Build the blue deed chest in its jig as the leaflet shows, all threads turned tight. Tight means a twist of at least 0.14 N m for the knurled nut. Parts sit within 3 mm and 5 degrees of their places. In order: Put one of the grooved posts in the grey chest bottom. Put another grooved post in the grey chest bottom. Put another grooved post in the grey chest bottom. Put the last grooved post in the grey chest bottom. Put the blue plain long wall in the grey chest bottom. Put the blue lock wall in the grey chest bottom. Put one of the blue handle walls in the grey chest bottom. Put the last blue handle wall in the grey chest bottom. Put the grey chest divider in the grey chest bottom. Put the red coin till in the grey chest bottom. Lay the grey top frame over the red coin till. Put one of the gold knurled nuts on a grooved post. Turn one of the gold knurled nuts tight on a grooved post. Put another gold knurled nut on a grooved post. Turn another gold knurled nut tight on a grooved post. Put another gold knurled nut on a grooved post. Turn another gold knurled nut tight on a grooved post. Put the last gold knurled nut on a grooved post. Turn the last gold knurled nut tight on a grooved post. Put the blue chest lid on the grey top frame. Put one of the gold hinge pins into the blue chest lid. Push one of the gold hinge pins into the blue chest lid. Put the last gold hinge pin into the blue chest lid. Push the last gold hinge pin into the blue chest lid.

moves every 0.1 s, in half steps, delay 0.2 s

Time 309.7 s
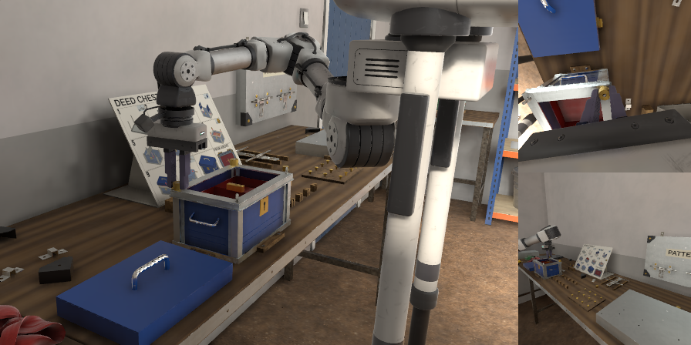C516 R466580486500600500407500537021e529516551

hold
R500500500500492500500
R500500500500452500500
R500500500500410500500
R500502500500390500500e492542512
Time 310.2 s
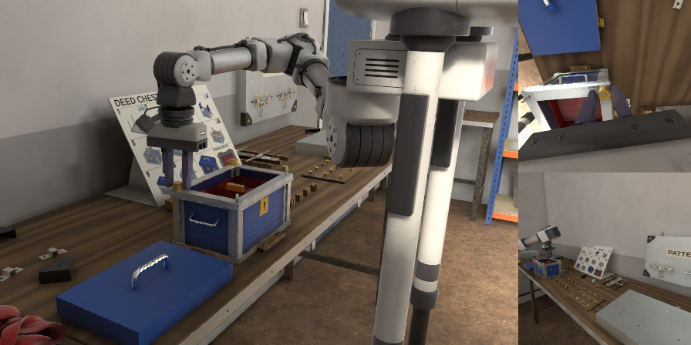C516 R466580486500600500403500523029e528518552

R500500500500388500500
R500500500500386500500
R500500500500386500500
R500500500501386502500e486538502
R500500500501386502500
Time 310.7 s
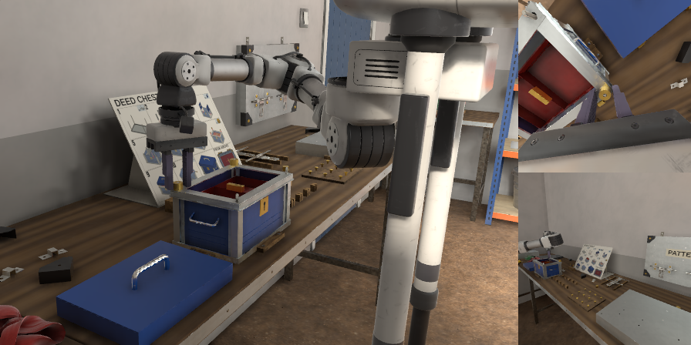C516 R466580486500600499432500427029e525531555

R502500499502386499500e486536502
R500502500502386499500e498502501
R500500500501386502500e502492499
R500498500501386502500e500502500
R500500500500386500500e502494499
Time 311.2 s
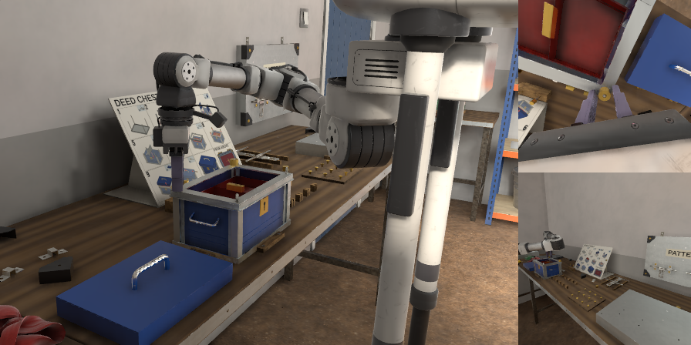C516 R466580486500600500531500405029e523536555

R500502500500386500500
R500500500500386500500e500498500
R500500500500386500500e502490499
R500500500501386502500e499500498
R500500500501386502500e502494499
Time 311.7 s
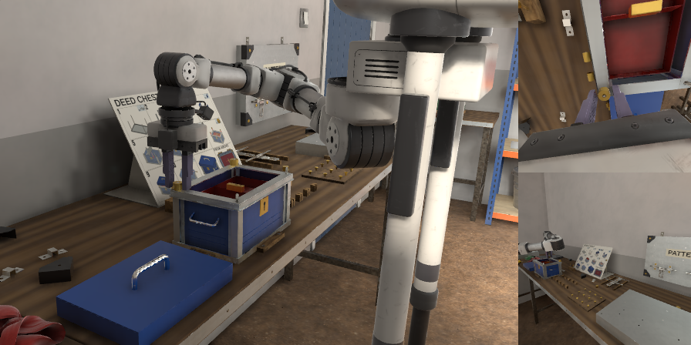C516 R466580486501600499598499482029e524536555

R500500500501386502500e499500498
R500500500500386500500e500500500
R500500500500384500500e500500500
R498500501501394502500
R500500500500434500500e494514500
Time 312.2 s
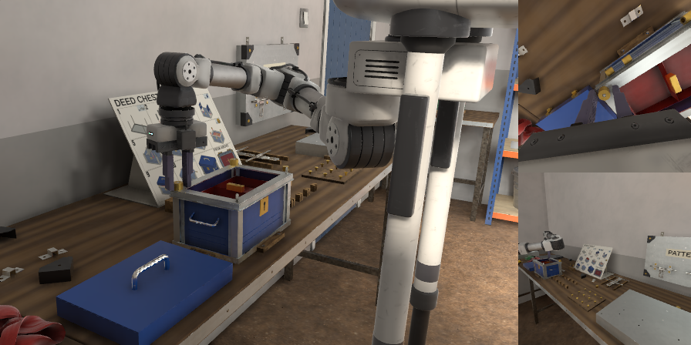C516 R466580486500600499563500578029e523536555

R500500500500476500500
hold
hold
R500500500500500500471
hold
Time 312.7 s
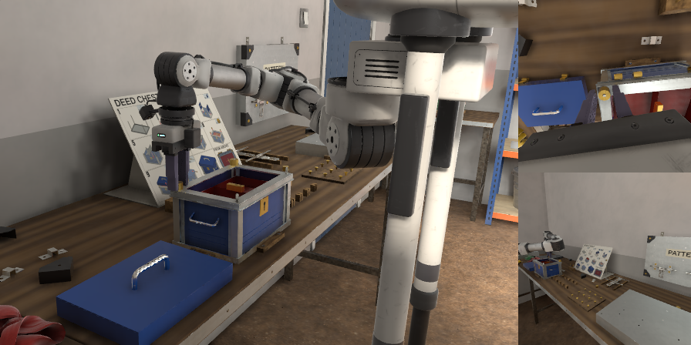C516 R466580486500600499537501593029e523537555

hold
hold
hold
hold
R500500500502506499500
R500500500500538500500
